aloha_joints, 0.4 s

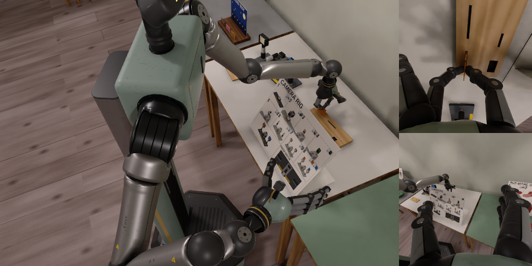R joints -20 43 46 139 -65 21 157, 418 -239 1309, 55 80 -23, 82 -57 0, 126, tips 0 -75 145, 23 74 147, 0 74 147, -23 74 147. L joints 28 12 17 53 -16 -82 30, 593 425 847, 1 0 -100, -82 -58 -1, 0, tips 0 7 145, 23 -102 130, 0 -9 146, -23 -102 130. Torso joints 926. Base. Camera 329 -685 2082, -18 58 -79, 98 16 -11
[0.490, 0.211, 0.305, 0.918, -0.278, -1.430, 0.523, 0.00, 0.000, 0.007, 0.145, 0.023, -0.102, 0.130, 0.000, -0.009, 0.146, -0.023, -0.102, 0.130, -0.351, 0.755, 0.811, 2.433, -1.138, 0.374, 2.745, 1.00, 0.000, -0.075, 0.145, 0.023, 0.074, 0.147, 0.000, 0.074, 0.147, -0.023, 0.074, 0.147, 0.926, 0.000, 0.000, 0.000]

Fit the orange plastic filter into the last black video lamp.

[0.478, 0.202, 0.322, 0.976, -0.288, -1.476, 0.524, 0.00, 0.000, -0.022, 0.125, 0.023, -0.092, 0.137, 0.000, 0.033, 0.113, -0.023, -0.093, 0.137, -0.351, 0.755, 0.813, 2.433, -1.138, 0.375, 2.745, 1.00, 0.000, -0.075, 0.145, 0.023, 0.074, 0.147, 0.000, 0.074, 0.147, -0.023, 0.074, 0.147, 0.926, 0.000, 0.000, 0.000]
